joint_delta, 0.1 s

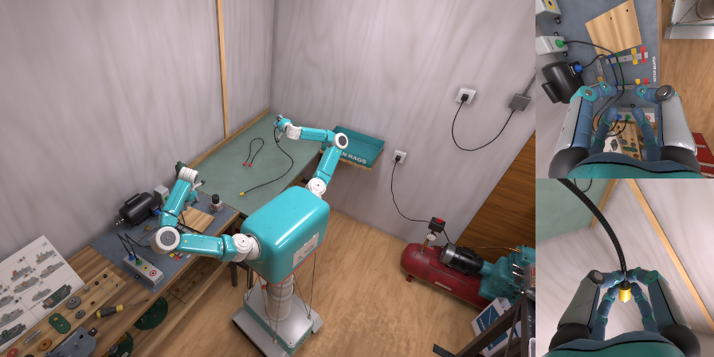R joints 117 97 -67 127 59 -93 64, 449 -403 1312, 88 -41 -24, 29 5 96, 14, tips 0 -9 122, 10 0 122, 0 18 123, -18 0 124. L joints 110 83 -67 113 -68 100 -76, 401 292 1153, 25 1 -97, -68 -71 -18, 34, tips 0 24 123, 24 0 123, 0 -24 123, -24 0 123. Torso joints 384. Base. Camera -575 797 2226, 51 -56 -65, -72 -70 4

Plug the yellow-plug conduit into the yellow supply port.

R490550540469459645472486t500523484i469500475m500464474r536500474 Lt500500500i500500500m500500500r500500500
